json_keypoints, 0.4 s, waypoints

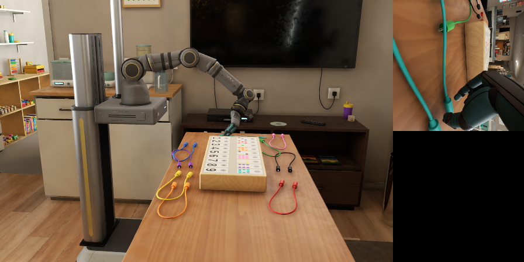R 486 -88 21, -61 -9 -79, 14 -99 0, 16, tips 13 19 104, 13 59 105, 5 37 62. Base. Camera 526 -1656 465, -10 96 -26, 99 11 0
{"arm": {"points": [558.7, -77.2, 115.5, 483.1, -69.9, 20.8, 488.1, -105.5, 20.9], "thumb": [12.8, 19.3, 104.4], "index": [12.6, 59.0, 105.4], "middle": [5.4, 36.8, 62.4]}, "base": [0.0, 0.0, 0.000]}

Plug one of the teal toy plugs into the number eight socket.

{"arm": {"points": [555.4, -77.6, 106.3, 479.8, -70.1, 11.6, 484.8, -106.0, 11.7], "thumb": [12.9, 19.1, 104.4], "index": [12.2, 59.2, 105.3], "middle": [4.7, 36.7, 62.6]}, "base": [0.2, 0.1, 0.000]}
